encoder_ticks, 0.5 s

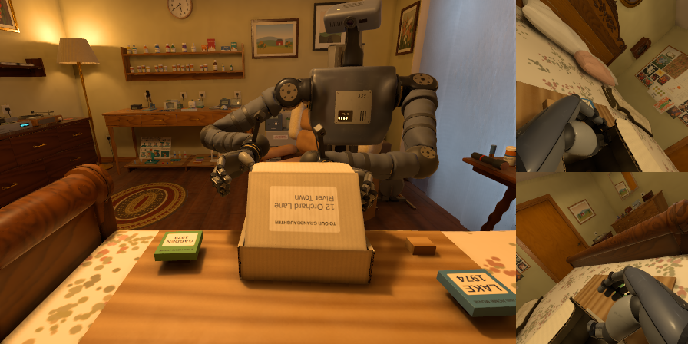R joints 12 63 -26 126 -15 -58 154, 576 -324 151, 88 41 -25, 44 -89 10, 49, tips 15 14 124, 21 79 126, 4 79 125, -12 79 122, -27 81 110. L joints 56 -10 -81 75 -34 -108 172, 613 -87 136, 98 -17 -10, -17 -98 -2, 0, tips 15 -40 125, 20 -52 125, 4 -52 126, -13 -52 122, -28 -49 110. Torso joints 542. Base. Camera 1132 -220 362, -94 -11 -32, -11 99 -2
2185,2764,1752,3485,1879,1393,3800,49,15,14,124,21,79,126,4,79,125,-12,79,122,-27,81,110,2684,1934,1127,2904,1661,814,4006,0,15,-40,125,20,-52,125,4,-52,126,-13,-52,122,-28,-49,110,542,0,0,2048

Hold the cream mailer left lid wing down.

2251,2992,1755,3466,2210,1571,3586,50,15,14,124,21,79,126,4,79,125,-12,80,122,-27,82,109,2684,1934,1127,2904,1662,815,4007,0,17,-67,113,20,-41,121,5,-40,119,-12,-50,120,-28,-49,110,541,0,0,2048
